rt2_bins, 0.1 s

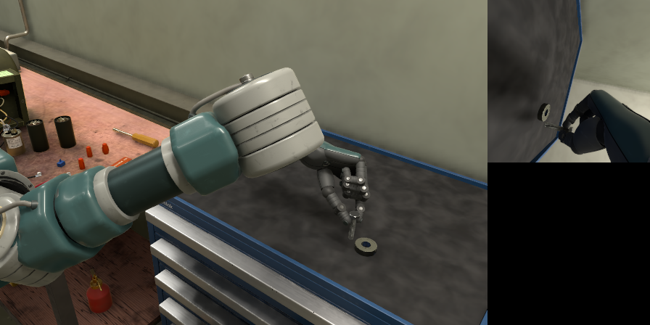R 494 -403 68, -50 -65 -57, 79 -61 0, 0, tips 17 36 125, 17 55 125, 6 45 64, -11 42 57, -22 42 52. Camera -84 -659 529, 65 56 -51, 65 -76 -1

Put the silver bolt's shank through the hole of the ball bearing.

0 131 125 128 128 128 128 255 128 128 128 128 128 128 128 128 128 128 128 128 128 128 128
